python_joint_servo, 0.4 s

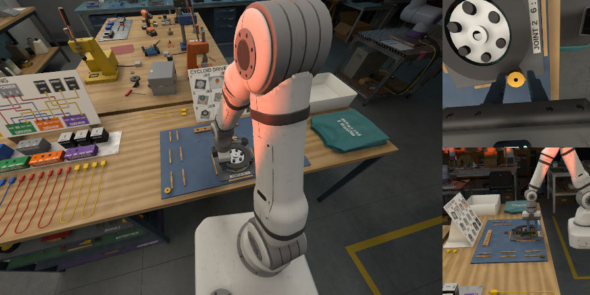R joints -15 19 136 -2 26 104, 399 88 75, -2 -2 -100, -100 -4 2, 35. Torso joints 544. Base. Head -6 52. Camera -1 142 708, 61 -7 -79, -11 -99 0
arm.servo_j([-0.261, 0.334, 2.382, -0.030, 0.445, 1.814])
arm.gripper.move(0.035)
torso.move(0.544)
base.move(0.000, 0.000, 0.000)
head.move(-0.112, 0.906)

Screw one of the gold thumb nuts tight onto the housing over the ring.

arm.servo_j([-0.265, 0.329, 2.394, -0.056, 0.421, 0.943])
